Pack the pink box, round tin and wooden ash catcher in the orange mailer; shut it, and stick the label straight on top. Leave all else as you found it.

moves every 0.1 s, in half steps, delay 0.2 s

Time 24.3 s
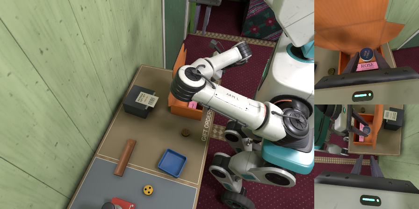C554 R541650456488594468408501539028e613619500 L528683416438575521532500595056e516616352

L483580507
L490578503
L498564501
L501544502500500500500e499520510
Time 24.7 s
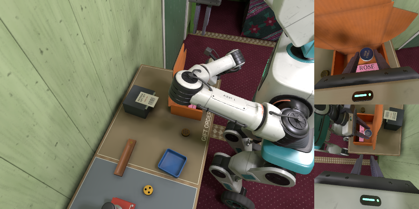C554 R541650456488594468408502539028e613619500 L525698417438575521532500595056e514625354

L500528500
L500514500
hold
hold
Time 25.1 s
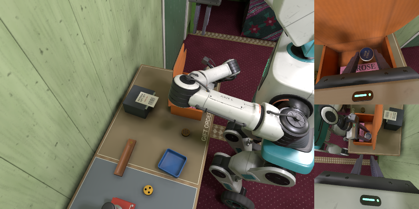C554 R541650456488594468408502539028e613619500 L525705417438575521532500595056e515628356

hold
hold
L500500500500500500510
hold
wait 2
